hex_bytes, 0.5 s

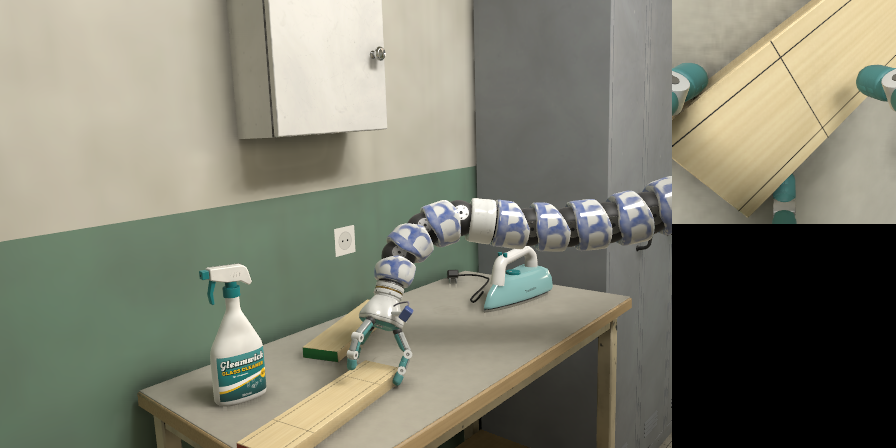R 35 480 1112, -33 84 -43, -94 -29 17, 103, tips 0 -61 147, 50 29 146, -51 30 146. Camera 517, -1 16 99, 100 6 0

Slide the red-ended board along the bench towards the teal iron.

7D47E980B80080080093A8008888126EB7597E69167607E4
